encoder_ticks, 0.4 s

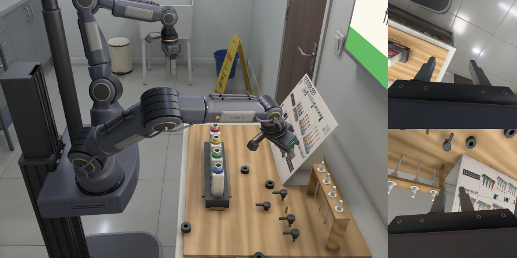R joints 17 43 29 71 -33 46 -13, 673 -200 218, 46 25 -85, -46 89 1, 26. L joints -9 -8 -15 109 -22 78 12, 320 328 295, 0 0 -100, -23 97 0, 67. Torso joints 539. Base. Camera 292 -1119 907, 7 84 -53, 100 -9 0
2240,2535,2382,2854,1672,2569,1897,26,1945,1955,1882,3284,1793,2939,2185,67,539,0,0,2048

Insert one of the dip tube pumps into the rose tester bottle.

2182,2657,2326,2660,1647,2497,1958,26,1945,1955,1882,3284,1793,2939,2184,67,539,0,0,2048
